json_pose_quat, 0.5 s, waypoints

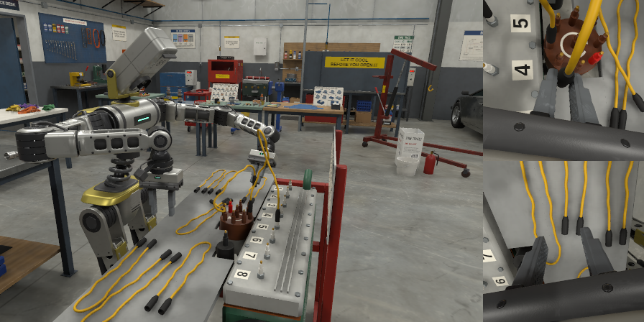R 380 -360 196, 0 0 -100, -99 -11 0, 41. L 539 99 148, -15 -61 -78, -97 23 0, 16. Base. Camera 830 -1159 610, -26 92 -28, 96 27 2
{"right": {"position": [0.380, -0.360, 0.196], "rotation": [0.000, 0.745, -0.667, 0.001], "gripper": 0.041}, "left": {"position": [0.539, 0.099, 0.148], "rotation": [0.263, 0.585, -0.739, 0.206], "gripper": 0.016}, "base": [0.000, 0.000, 0.000]}

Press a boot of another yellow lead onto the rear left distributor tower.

{"right": {"position": [0.380, -0.361, 0.196]}, "left": {"position": [0.531, 0.049, 0.113], "rotation": [0.280, 0.579, -0.733, 0.220], "gripper": 0.000}}
